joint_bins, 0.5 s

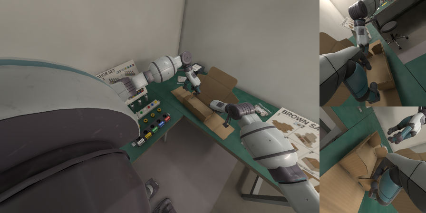R joints 62 21 -68 88 46 -47 -34, 726 125 860, 48 -3 -88, 8 100 0, 0, tips 24 47 132, 28 65 135, 9 56 79. L joints 48 44 -26 81 88 -87 -70, 678 342 920, 0 -4 -100, -10 99 -4, 27, tips 24 -25 134, 24 -91 136, 9 -54 93. Torso joints 543. Base. Camera 107 55 1514, 40 46 -79, 75 -66 0

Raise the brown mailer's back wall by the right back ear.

128 128 128 128 128 128 128 1 128 128 128 128 128 128 128 128 128 130 131 144 78 137 135 100 69 128 128 128 128 128 128 128 128 128 128 128 128 128
